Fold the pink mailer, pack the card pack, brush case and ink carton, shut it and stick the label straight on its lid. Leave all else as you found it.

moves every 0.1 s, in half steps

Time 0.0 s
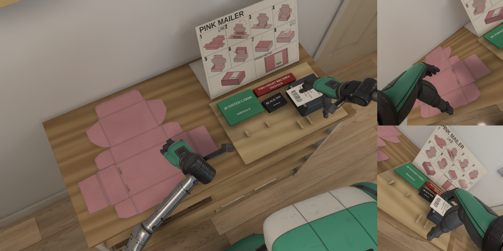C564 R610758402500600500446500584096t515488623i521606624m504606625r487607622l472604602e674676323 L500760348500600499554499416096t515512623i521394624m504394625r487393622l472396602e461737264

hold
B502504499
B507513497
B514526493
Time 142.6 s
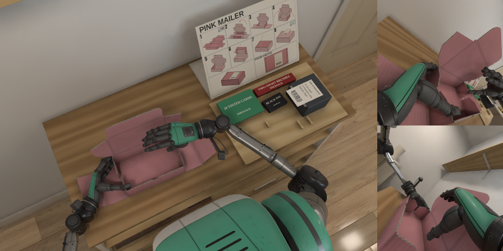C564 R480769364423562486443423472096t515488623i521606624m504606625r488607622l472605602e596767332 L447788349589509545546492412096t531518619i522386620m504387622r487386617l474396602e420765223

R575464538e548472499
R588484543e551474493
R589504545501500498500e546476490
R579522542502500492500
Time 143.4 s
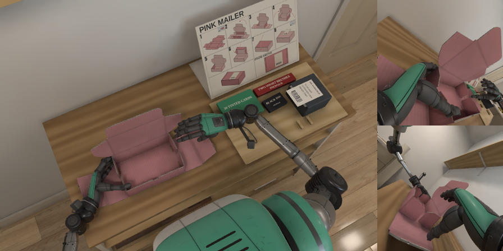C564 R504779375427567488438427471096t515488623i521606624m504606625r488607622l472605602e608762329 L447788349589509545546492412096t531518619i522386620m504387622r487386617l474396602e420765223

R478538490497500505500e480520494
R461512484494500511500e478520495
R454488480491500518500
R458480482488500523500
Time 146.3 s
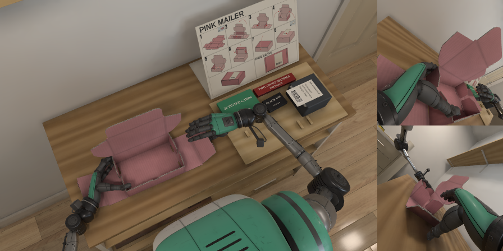C564 R514786380428569489437429469096t515488623i521606624m504606625r488607622l472604602e609762328 L447788349589509545546492412096t531518619i522386620m504387622r487386617l474396602e420765223

R470498488491500518500e481520492
R471492487491500518500
R478478490492500516500
R485464494492500514500
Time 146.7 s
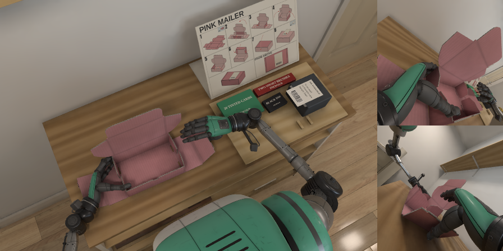C564 R508784377420559485446420474096t515488623i521606624m504606625r488607622l472604602e605766327 L447788349589509545546492412096t531518619i522386620m504387622r487386617l474396602e420765223

R487454495494500511500
R485450494495500509500
R480452491496500507500
R474458489497500505500
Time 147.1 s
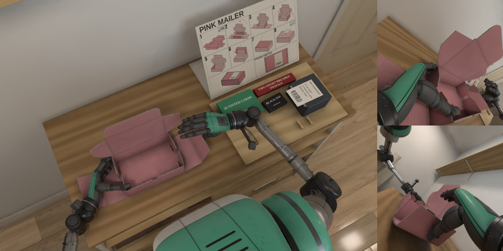C564 R505774375417553483451416477096t515486622i521606624m504606625r488607622l472604602e605766327 L447788349589509546546492412096t531518619i521385620m504387622r487386617l474396602e420765223

R471464487e500496504
R471470487e501494507
R480482491t500503501
Rt500504501
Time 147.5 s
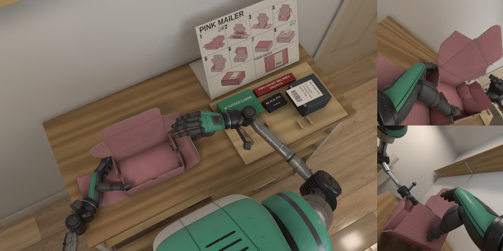C564 R500768373416552483452415477096t515486622i521606624m504606625r488607622l472604602e605766328 L447788349589509546546492412096t531519619i521385619m504387622r487386617l474396602e420765223

hold
Rt500504501
hold
hold
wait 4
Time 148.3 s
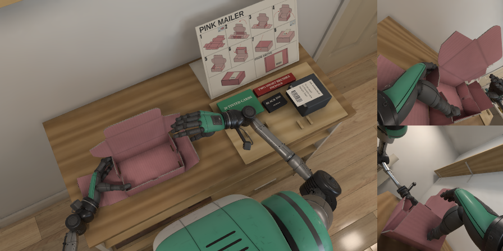C564 R500768373416552483452415477096t515488623i521606624m504606625r488607622l472604602e605766328 L447788349589509546546492412096t531519619i521385620m504387622r487386617l474396602e420765223

hold
Rt501503501
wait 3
Rt501503500
hold
Rt501503500
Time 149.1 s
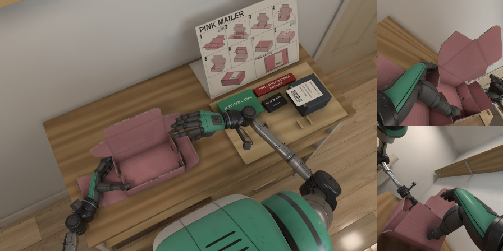C564 R500768373416552483452415477096t516489623i521606624m504606625r488607622l472604602e605766328 L447788349589509545546492412096t531519619i521385620m504387622r487386617l474396602e420765223

hold
Rt500502501
Rt500502501
hold
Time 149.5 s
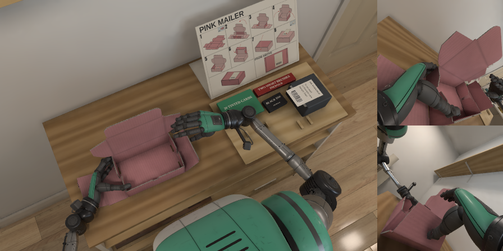C564 R500768373416552483452415477096t516490623i521606624m504606625r488607622l472604602e605766328 L447788349589509545546492412096t531519619i521385620m504387622r487386617l474396602e420765223

hold
Rt500502500
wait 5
Rt500502501
hold
hold
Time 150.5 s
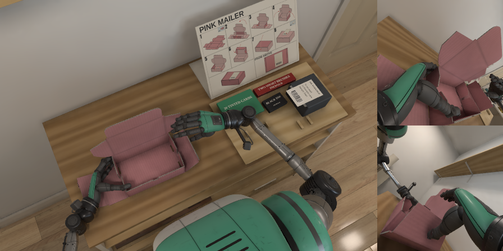C564 R500768373416552483452415477096t515490623i521606624m504606625r488607622l472604602e605766328 L447788349589509545546492412096t531519619i522385620m504387622r487386617l474396602e420765223

Rt500502500
hold
hold
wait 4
R480488491501500498500
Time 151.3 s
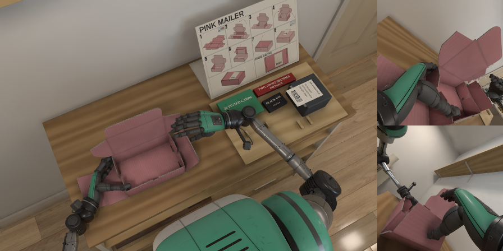C564 R500768373416552483452415477096t515491623i521606624m504606625r488607622l472604602e605766328 L447788349589509545546492412096t531519619i522385620m504387622r487386617l474396602e420765223

R459476483
R445474475502500496500
R443482474502500496500
R443492472503500495500
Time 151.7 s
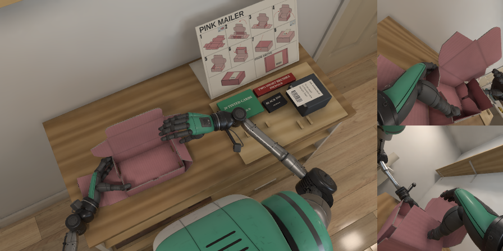C564 R490764368418554484450417476096t515491623i521606624m504606625r488607622l472604602e602766330 L447788349589509545546492412096t531519619i522385620m504387622r487386617l474396602e420765223

R445500475e483502511
R464502483e489500508
Rt501501500e496500503
hold
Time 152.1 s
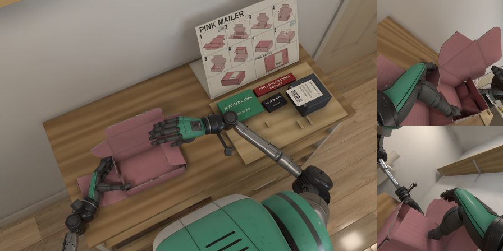C564 R484764365418555484449418475096t515492623i521606624m504606625r488607622l472604602e599766332 L447788349589509545546492412096t531519619i522386620m504387622r487386617l474396602e420765223

Rt502501500
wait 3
R497504501
hold
hold
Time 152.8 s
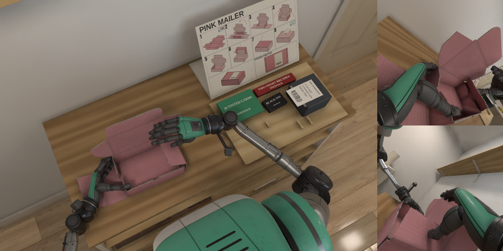C564 R484764365418555484449418475096t516493623i521606624m504606625r488607622l472604602e599766331 L447788349589509545546492412096t531519619i522386620m504387622r487386617l474396602e420765223

hold
hold
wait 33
R479512493503500495500
R463526485506500489500
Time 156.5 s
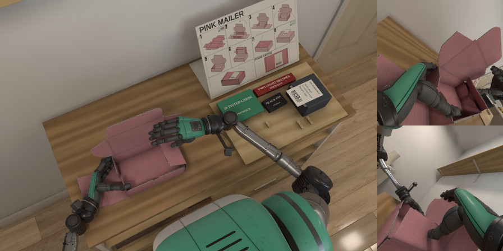C564 R483765365419556484448418475096t516493623i521606624m504606625r488607622l472604602e599766332 L447788349589509545546492412096t531519619i522386620m504387622r487386617l474396602e420765223

R459540483505500487500t500499500
R469548486503500490500
R483540493503502495500
R497520501
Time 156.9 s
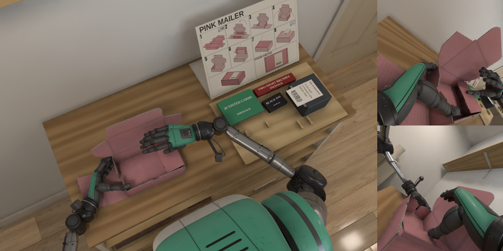C564 R477773362423562486442423472096t516494623i521606624m504606625r488607622l472604602e595767333 L447788349589509545546492412096t531518619i522386620m504387622r487386617l474396602e420765223

R523480512499500502500
R548448525498500504500
R572454539e546472502
R586478543e548472494
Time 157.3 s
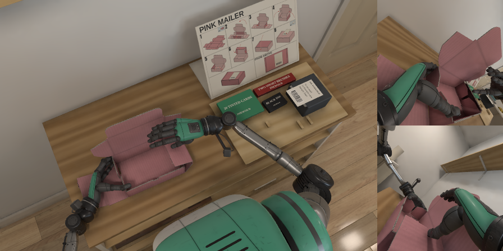C564 R485766366422562487443422473096t516494623i521606624m504606625r488607622l472604602e601764333 L447788349589509545546492412096t531518619i522386620m504387622r487386617l474396602e420765223

R589506545499500497500e545476492
R579516542503498495500e536478492
R549516526t500497500
R518504512t499496500
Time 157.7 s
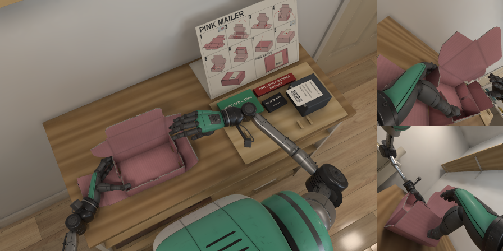C564 R501768374424563487442424472096t516492623i521606624m504606625r488607622l472604602e608760331 L447788349589510545546492412096t531518619i522386620m504387622r487386617l474396602e420765223

hold
Rt499498500
Rt500499500
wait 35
R509532505502502492500
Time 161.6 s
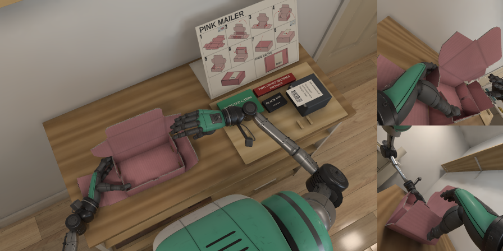C564 R501768374424563487442424472096t515488623i521606624m504606625r488607622l472604602e608760331 L447788349589509545546492412096t531518619i522386620m504387622r487386617l474396602e420765223

R518560509504502488500
R512572507
R497562501498500499500
R478538490497500505500
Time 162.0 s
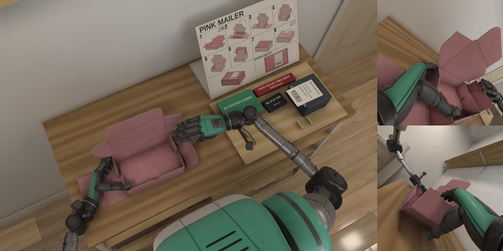C564 R504779375427567488438427471096t515488623i521606624m504606625r488607622l472604602e608762329 L447788349589509545546492412096t531518619i522386620m504387622r487386617l474396602e420765223

R461510484494500511500e478522495
R456490481491500518500e474524493
R458480480488500523500e472528489
R469474486490500524500
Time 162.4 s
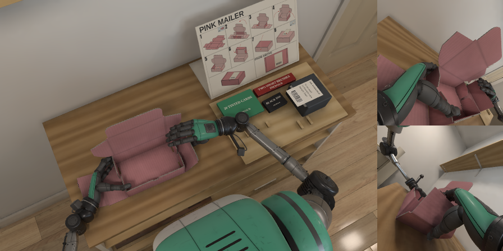C564 R495780371420558485447419475096t515488623i521606624m504606625r488607622l472604602e602768327 L447788349589509545546492412096t531518619i522386620m504387622r487386617l474396602e420765223

R478472490491500520500t500503501i500497501m500497500r500497500l500499501
R483480493492500516500t500504501
R483490493492500514500t500502501i500495501m500498500
R487500495494500511500t500502501i500497501r500495500l501496502
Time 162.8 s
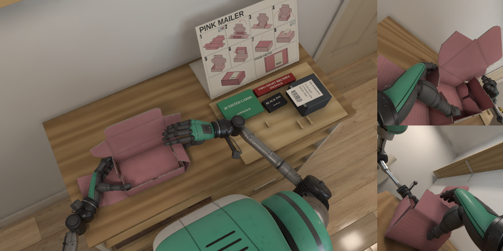C564 R491775369413546482457412480096t515488623i521602625m504604625r488604622l472602603e598771325 L447788349589509545546492412096t531518619i522386620m504387622r487386617l474396602e419765223

R490504497t500507502i500496501m500499500r500494500l500496502
R494506499499500502500t500507502i500499500m500497500r500499500l500499500
R496502500499500502500t500507502
Ri500502500
